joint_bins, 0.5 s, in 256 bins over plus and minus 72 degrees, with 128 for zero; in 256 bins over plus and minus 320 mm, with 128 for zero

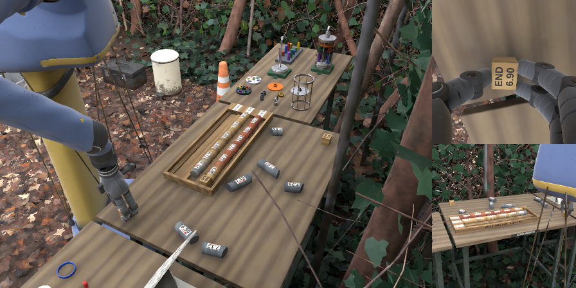R joints 66 97 -123 126 -33 -26 149, 255 -566 38, 5 4 -100, 69 -72 1, 26, tips 0 -25 176, 15 24 178, -15 24 178. Torso joints 865. Base. Camera 605 -1410 953, -3 79 -61, 100 1 -4

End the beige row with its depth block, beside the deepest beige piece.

129 134 136 134 118 129 130 19 128 129 127 128 126 127 128 126 127 128 128 128 128
